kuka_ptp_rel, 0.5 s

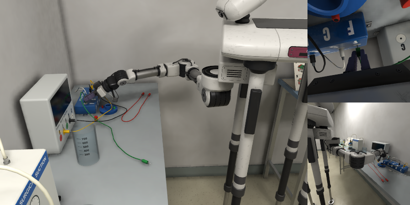R joints 68 89 -91 104 56 -35 -141, 906 -91 80, 84 22 -50, -25 97 1, 11. Torso joints 571. Base. Camera 254 1060 688, 21 -87 -45, -97 -23 -2

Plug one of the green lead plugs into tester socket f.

PTP_REL {A1 -0.01, A2 -1.38, A3 -0.87, A4 -0.19, A5 -1.84, A6 0.55, A7 0.34}
GRIP(0.5)
